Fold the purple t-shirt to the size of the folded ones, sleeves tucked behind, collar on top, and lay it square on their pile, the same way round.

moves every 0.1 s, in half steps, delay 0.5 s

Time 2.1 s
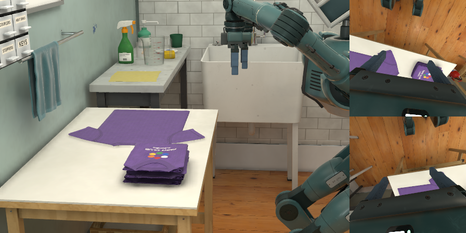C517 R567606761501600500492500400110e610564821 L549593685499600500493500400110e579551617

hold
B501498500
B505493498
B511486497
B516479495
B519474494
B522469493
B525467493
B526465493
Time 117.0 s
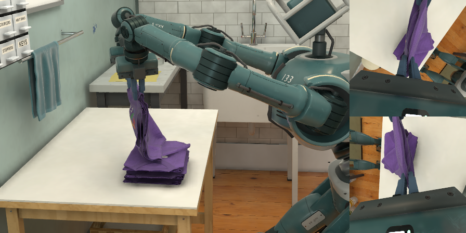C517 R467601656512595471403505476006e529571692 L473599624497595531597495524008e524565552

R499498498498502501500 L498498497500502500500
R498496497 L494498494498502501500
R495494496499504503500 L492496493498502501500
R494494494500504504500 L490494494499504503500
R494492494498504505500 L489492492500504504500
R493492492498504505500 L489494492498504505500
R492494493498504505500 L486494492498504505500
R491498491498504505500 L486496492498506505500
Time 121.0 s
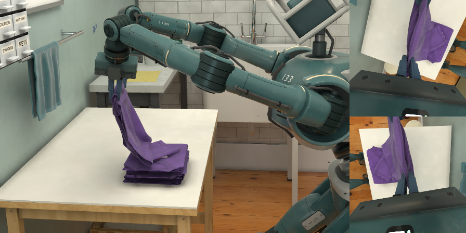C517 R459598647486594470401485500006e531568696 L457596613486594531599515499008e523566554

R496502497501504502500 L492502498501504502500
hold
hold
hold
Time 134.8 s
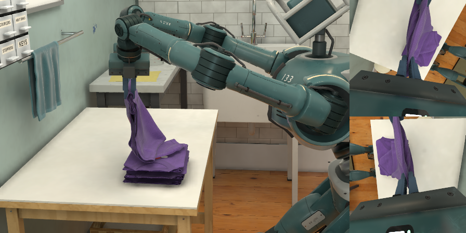C517 R466599655498595469400495492006e532570703 L467598622493595530600505508008e523565555

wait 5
R499500498 L498498497501500502500
R497500495499500503500 L494498494
R493498492500500504500 L492498493501500502500
R491498491 L491498491499502503500
R490498490499502503500 L490498490500502504500
R490498490500502504500 L489498488500502504500
R490500490500502504500 L488500491
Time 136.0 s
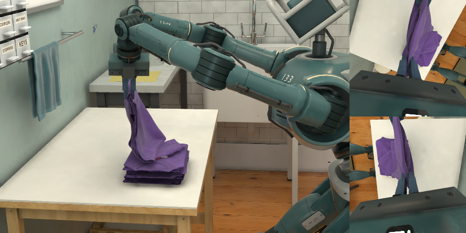C517 R466599655497595469400495492006e532570703 L467598621492595530600506508008e523565554

R491500491 L488500491499502503500
R491502491501502502500 L488502491
R492502493499502503500 L489500492
R493502495 L491502496501502502500
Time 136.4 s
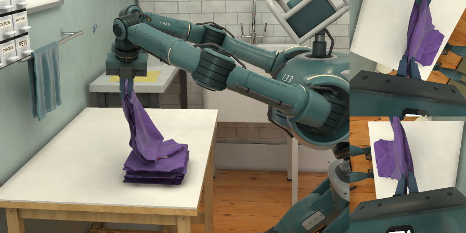C517 R464599653495595469401492493006e531570701 L465597619490595531599508507008e523565554

R494502497500502500500 L492502498
hold
hold
hold
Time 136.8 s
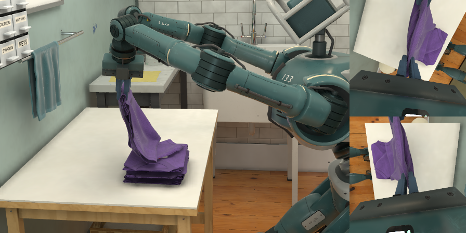C517 R462599651492595469401490494006e531570699 L462598617489595531599510505008e523566554

hold
hold
hold
hold
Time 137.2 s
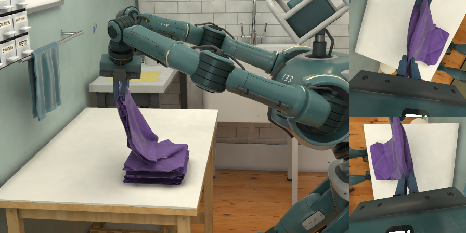C517 R461599650492595469401490495006e531570697 L461598617489594531599511505008e523566554

hold
R499500498499502503500 L496500497498502501500
R496498497498504505500 L493500495497504502500
R495498496500506504500 L491500496497504504500
R497500495499506503500 L491500496500504504500
R497500495499504503500 L490500494501506502500
R496500497499506503500 L488500495501506502500
R496500497501506502500 L490500499499506503500
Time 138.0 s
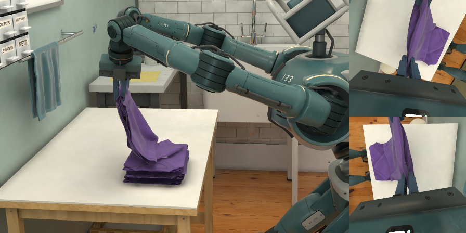C517 R461600650490594469401489496006e531570698 L460598617488595530599511503008e523566554

R496500497500506500500 L492500498499506503500
R499502498500506500500 L495502498500506500500
R501506502 L496506500501504497500
R503514505500504496500 L497512504500504496500
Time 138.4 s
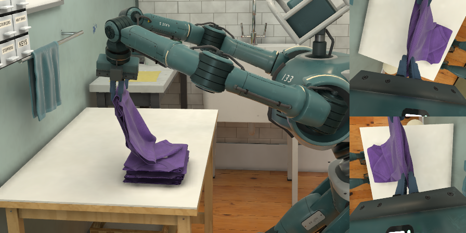C517 R460599649487594469401486500006e531570699 L458598616488594531599513500008e522567555

R502520508500504491500 L498520508499504494500
R502524508500504491500e497504499 L499524510500504491500
R503524510501504493500 L499524510500504491500
R503520510499504494500 L501520511499504494500
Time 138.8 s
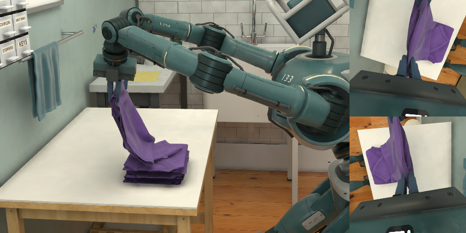C517 R460600649485594469401486504006e531570699 L456598615488594531599514496008e522567556

R504518511499504494500 L501518511499502494500
R504516511499502494500 L501516511499502494500
R506516510500502496500 L501514511500502496500
R506514510500502496500 L504514511500504496500
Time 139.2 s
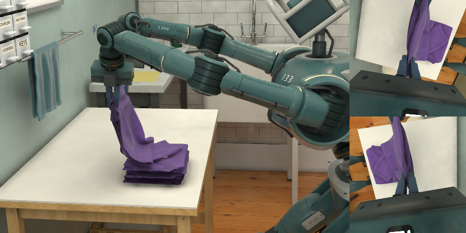C517 R460604650490595470401491507006e531571699 L456603617494595531599508493008e520570560

R506512510500502496500 L504512511
R506510510500502496500 L504512511500502496500
R506508510 L505510509
R505508509501502497500 L505508509
